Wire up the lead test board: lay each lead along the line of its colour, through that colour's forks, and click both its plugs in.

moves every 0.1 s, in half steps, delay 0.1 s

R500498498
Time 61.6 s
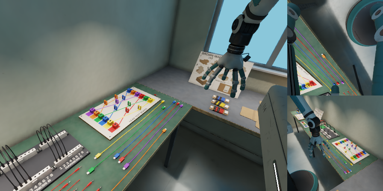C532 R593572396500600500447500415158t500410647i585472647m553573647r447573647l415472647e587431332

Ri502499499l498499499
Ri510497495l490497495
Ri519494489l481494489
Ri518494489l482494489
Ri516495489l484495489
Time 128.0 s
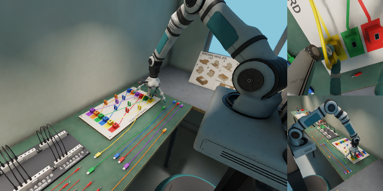C532 R519636462498600497540504592081t500483650i611463630m569596629r495509644l388464629e551491411

R502496498
R502496498
hold
hold
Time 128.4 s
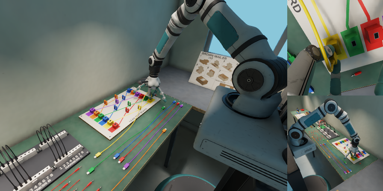C532 R519635462498600497540504592081t500485649i611463630m569596629r493511646l388464629e551491410

hold
hold
R498498496
R496496496
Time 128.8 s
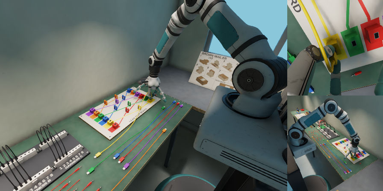C532 R519635462498600497540503592081t500485649i611463630m569596629r493511646l388464629e551491410

hold
hold
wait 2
R500500498
R500502498
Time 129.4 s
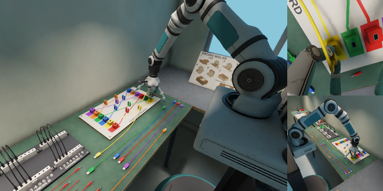C532 R519635462498600497540504592081t500485649i611463630m569596629r493511646l388464629e551491410

R502504498
R502504498
hold
R502504498
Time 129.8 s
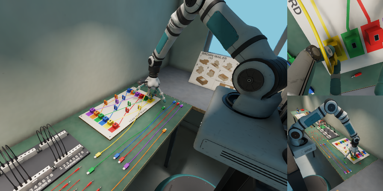C532 R518635462498600497540503592081t500485649i611463630m569596629r493511646l388464629e551491410

hold
R502506498
R502506498
R502508498
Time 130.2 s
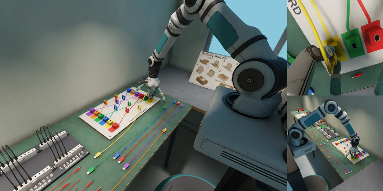C532 R519636462498600497540503592081t500485649i611463630m569596629r493511646l388464629e551491410

R502510498
R502510498
R502510498
hold
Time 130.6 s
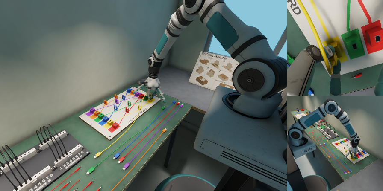C532 R518636462498600497540503592081t500485649i611463630m569596629r493511646l388464629e550492411

hold
R502508498
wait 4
R502510500
hold
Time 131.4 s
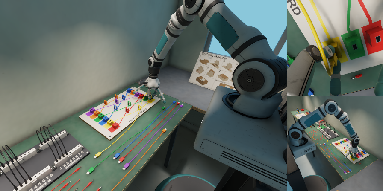C532 R518637462498600497540503592081t500486649i611463630m569596629r493511646l388464629e550492411

R502510498
hold
hold
hold
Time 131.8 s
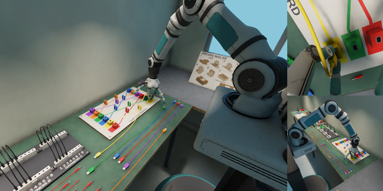C532 R518637462498600497540504592081t500486649i611463630m569596629r493511646l388464629e550493411

R502502498
R502500498
R502500498
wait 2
Rt500497498m499499500r496506500
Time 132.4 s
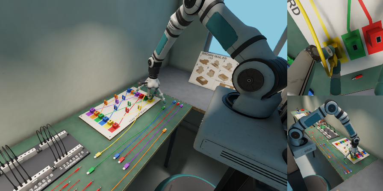C532 R518637461498600497540503592081t500486649i611463630m569596629r493511646l388464629e550492411

Rt500490499m493491508
Rt500490499m491488511r495506500
Rt500490498m491487510r496505500
Rt500496499m491487509r498501500
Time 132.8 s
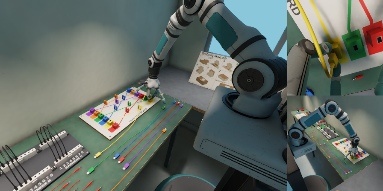C532 R519637461498600497540504592084t500477648i611463630m563587637r489517646l388464629e550492411

Rt500501500m490486508
Rm490486507r500498501
Rt500503500m490486506
Rm490486505
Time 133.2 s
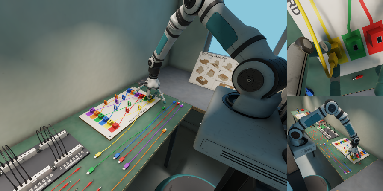C532 R519637461498600497540504592072t500476647i611463630m551570647r488517647l388464629e550492411

Rm490486504
Rm489485503
Rm489485502
Rm486481500
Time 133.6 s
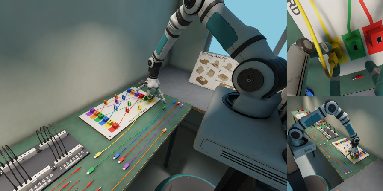C532 R519637461498600497540504592057t500477647i611463630m539553652r488516647l388464629e550492411

R500494498m486481499
R500488498m486481497
R502478498504500498500m487483496
R504472498506500497500m489484496
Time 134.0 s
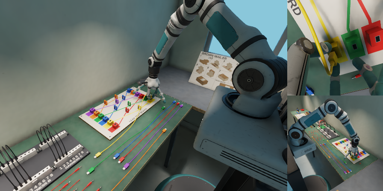C532 R518636461498600498540503592038t500477647i611463630m522531650r488516647l388464629e550492411

R502470498504500496500
R502474498m496494498
R502486498
hold
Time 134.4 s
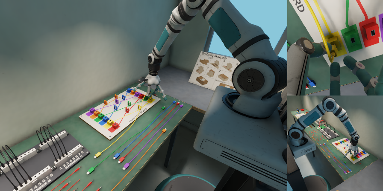C532 R519630461500600500540500592028t500477647i611463630m514519647r488516647l388464629e551487408

hold
Rt500502500i501500499m499499500r501498500l499499500
Rt500505500m497496500r503496500
Rt500508500m495493500r504496500
Rt500510500i501500500m494491500r504495500
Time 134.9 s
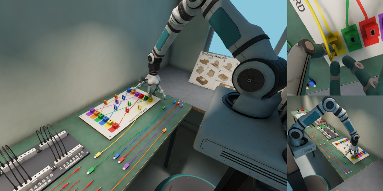C532 R519630461500600500540500592022t500480647i612463629m512516647r489514647l387463629e551487407

Rt500505500m497495500r504495500
Rm499499499r501498499
Rt500509495i497501503m494493495r506492495l503501502
Rt500502500i499500500m498498500r501498500l500501500
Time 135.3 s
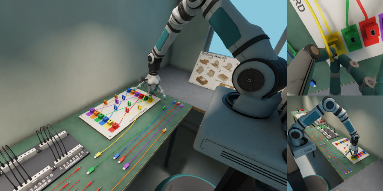C532 R519630461500600500540500592009t500487647i613463629m508510646r493510647l387463629e551487407

Rt500505497i499500501m497496498r503496497l500500501
Rt500505497i497501502m496497497r504496497l502501502
Rt500504498i495502504m497498498r504497498l505502505
Rt500503499l503501503
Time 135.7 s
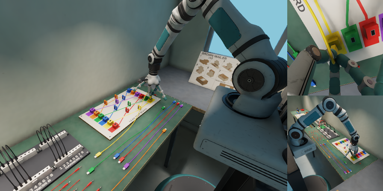C532 R519630461500600500540500592002t500491645i610464631m506506645r494507646l390464632e551487407

Ri496501503
R502500498i497501503l500499500
Ri496501503l502500502
R502504498i495502504l503501503
R502508498i494502504l503501503
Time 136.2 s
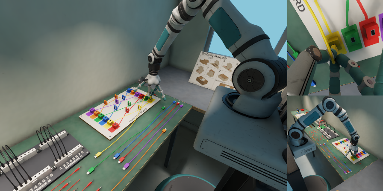C532 R519630461500600500540500592002t500491645i605466636m507507645r494507646l392465634e551487407

R502514496i494502504
R502518496t500504498i495502503m496498498r504496497l502501502
R502522496t500505498i495502503m496497498l502501501
R503526494t500505497i496501503m496497497r505495497l501501501
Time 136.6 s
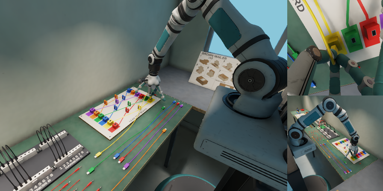C532 R519631461500600500540500592002t500492645i598468640m507507645r494507646l397466637e551488408

Rt500506496i497501502m496497497r505494496l501501501
Ri497501501m496496497r506493496l503501502
Rt500507496i499500500l501500501
Rt500508496m495495497r506492496l499499499
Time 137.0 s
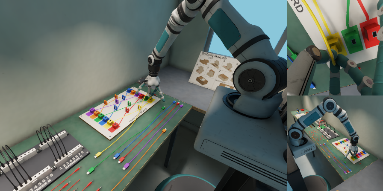C532 R519632461500600501540499592001t500492644i594470643m505505644r494507645l398467639e551488408

Rt500509495i503499499m495495496r507492495l499500499
Rt500510494m495494495r507491494l499500499
Rt500511494m494494495r508491494l501500500
Rt500512493i499500500m494494494r508490493l503501502
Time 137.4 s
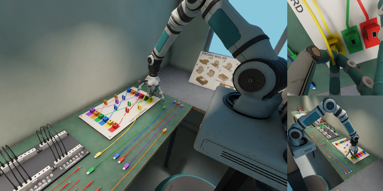C532 R519632461500600501540499592000t500492644i596469642m505505644r494507645l399467639e551488408

hold
R504508496t500506496i504499497m497498497r505495496l499500499
R502500498t500494500i512496492m503506501r498504500l491497493
R502498498t500487502i515495489m507512502r494510501l488496491
R502496498t500485503i513496490m508513503r493511502l489496491
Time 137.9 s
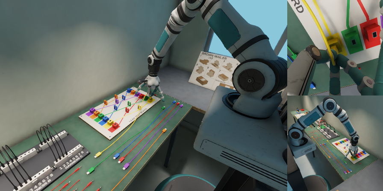C532 R519632461500600500540500592002t500492644i599468639m505506644r494508645l398467638e551488408

Rt500490502m506509502
R502494500t500497501m503504501r497504501
R502490500r499501500l497499497
R500486500l497499497
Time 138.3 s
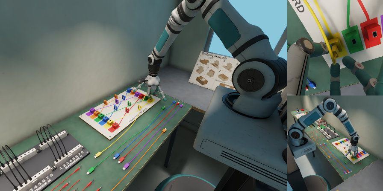C532 R519632461500600500540500592028t500478647i612464630m513518646r487518647l389464631e551488408

R500478498
R502466498
R502446498
R500430500
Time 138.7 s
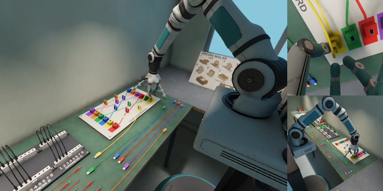C532 R519627461500600500540500592028t500478647i612464630m513518646r487518646l389464631e552485406

R500432498
R502444498
R502468498
hold
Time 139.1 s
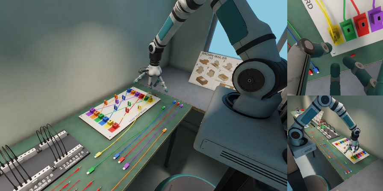C532 R519613461500600500540500592028t500478647i612464630m513518646r487518646l389464631e555477400

R500498500
hold
Rt500502500i501500498m499498500r497504499l496499496
hold
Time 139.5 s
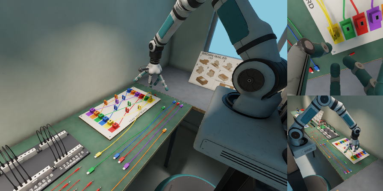C532 R519612461500600500540500592028t500478647i612464630m513518646r487518646l389464631e556476400

Rt500501500i500500499r496505500
Ri499500500r495506501l496499496
Rr495507501l496499496
Rr495507501
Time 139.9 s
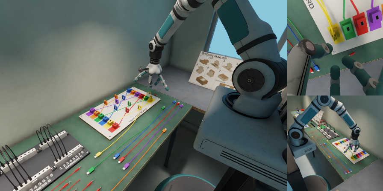C532 R519612461500600500540500592030t500480647i610464630m512516646r483523646l386463628e556476400

Rr495507501l497499496
Ri503499498r495507501
Rr495507500l498499497
Rr495507500l496499496
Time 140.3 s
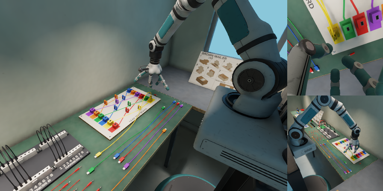C532 R519612461500600500540500592037t500480647i610464631m512516646r477531647l384463626e556476400

Rr495507500l496499496
Rr495507500l496499496
Rr495507500l498499498
R499500494r495507499
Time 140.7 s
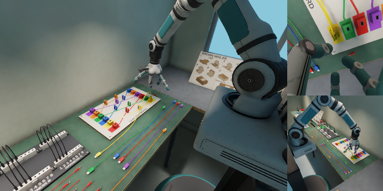C532 R519612461500600500540500592044t500480647i612464629m512516646r471539647l382462624e556476400

R487500472500494500500
R473498449500488500500l501500501
R459498427500482500500r499501500l502501502
R453500413498480500500
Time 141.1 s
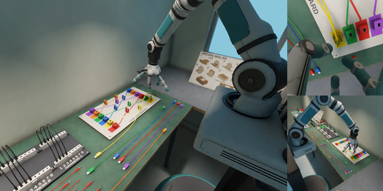C532 R516612456500600500536500593049t500480647i612464629m512516646r467546646l381462623e554475397

R449500408498478500500l502501502
R449500408498478500500l503501503
R449500408498478500500l503501503
R449500408498478502500
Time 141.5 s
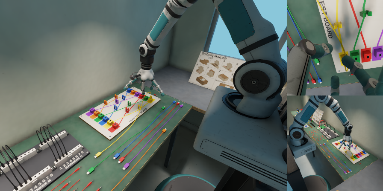C532 R504612436501600499520500598049t500480647i612464629m512516646r466546646l384463626e549472388

R449500408498478502500l502500502
R451500408498478500500l502500501
R451500408498478500500
R449500410498478502500
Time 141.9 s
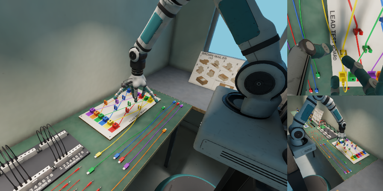C532 R493613416501600499503501600049t500480647i612464629m512516646r466546647l387463629e543470379

R449500410498478502500
R451500410498478500500
R451500410498478500500
R449500410498478500500
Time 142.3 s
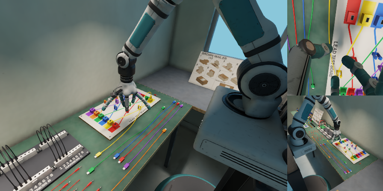C532 R481613396502600498487502599049t500480647i612464629m512516646r466546647l389464629e537470370

R451500410498478500500
R451500410498478502500
R451502410498478502500
R451508412498476500500
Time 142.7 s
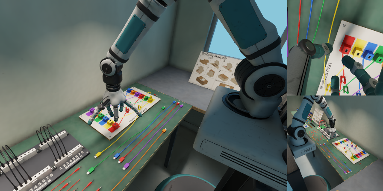C532 R470614376502600498470502595049t500480647i612464629m512516646r466546647l389464629e531472361

R456530419498476500500
R461552428498476500500
R472572445498480500500
R480582462498484502500
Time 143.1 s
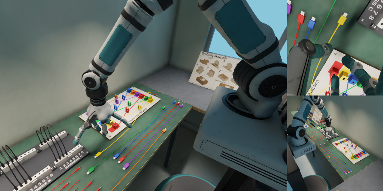C532 R459620358504600498453503588049t500480647i612464629m512516646r466546647l389464629e523479353

R492574481498490502500
R501556494
R502528500
R504506502
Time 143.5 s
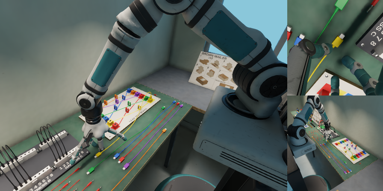C532 R456636352504600497446504584049t500480647i612464629m512516646r466546647l389464629e514491350

R504498502
hold
hold
hold
hold
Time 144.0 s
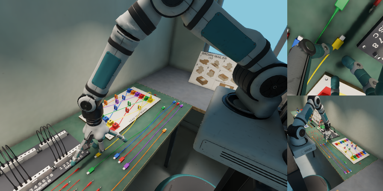C532 R457638352503600497446504584049t500480647i612464629m512516646r466546647l389464629e513491351

R504498502
hold
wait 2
R502518500504498496500
R502538500509498493500
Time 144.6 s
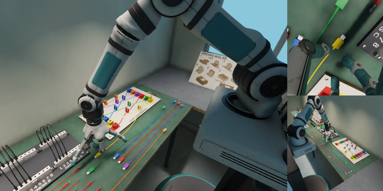C532 R457638353503600497446504584049t500480647i612464629m512516646r466546647l389464629e513491351

R500538498
R502526498
R504512500
hold
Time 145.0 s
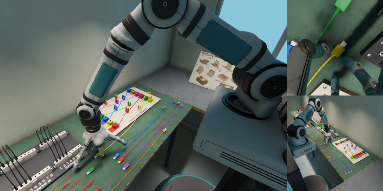C532 R457645353507600501446503584049t500480647i612464629m512516646r466546647l389464629e510498349

Rm501501501
R502500500m501502501
Rt500504500m496496500
hold
Rm496496500
